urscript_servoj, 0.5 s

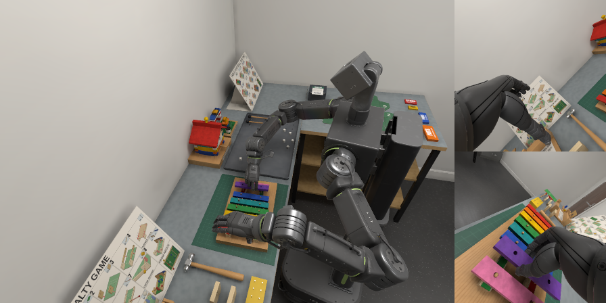R joints 71 12 -90 94 88 -54 -29, 389 133 881, 0 0 -100, -27 96 0, 23, tips 15 15 107, 17 51 105, 5 50 105, -8 34 56, -18 33 50. L joints 105 128 -68 112 109 -69 -14, 280 552 1180, 35 0 -94, -94 0 -35, 81, tips 13 10 103, 18 -89 104, 3 -90 105, -11 -90 102, -24 -88 86. Torso joints 719. Base. Camera 65 919 1845, 38 -65 -66, -89 -45 -7
servoj([1.2395, 0.2023, -1.5640, 1.6351, 1.5369, -0.9461, -0.5057]) # right
rq_move(183) # right
set_thumb([0.015, 0.015, 0.107]) # right
set_index([0.017, 0.051, 0.105]) # right
set_middle([0.005, 0.050, 0.105]) # right
set_ring([-0.008, 0.034, 0.056]) # right
set_little([-0.018, 0.033, 0.050]) # right
servoj([1.8291, 2.2343, -1.1894, 1.9605, 1.9027, -1.2010, -0.2528]) # left
rq_move(0) # left
set_thumb([0.013, 0.010, 0.103]) # left
set_index([0.018, -0.089, 0.104]) # left
set_middle([0.003, -0.090, 0.105]) # left
set_ring([-0.011, -0.090, 0.102]) # left
set_little([-0.024, -0.088, 0.086]) # left
set_torso([0.719])
set_base([0.000, 0.000, 0.0000])

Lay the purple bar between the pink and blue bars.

servoj([1.2381, 0.1941, -1.5763, 1.6356, 1.5120, -0.9405, -0.4786]) # right
rq_move(230) # right
set_thumb([0.014, 0.032, 0.104]) # right
set_index([0.017, 0.042, 0.102]) # right
set_middle([0.004, 0.039, 0.100]) # right
servoj([1.8295, 2.2343, -1.1901, 1.9596, 1.9031, -1.2009, -0.2537]) # left
set_base([0.000, 0.000, 0.0002])
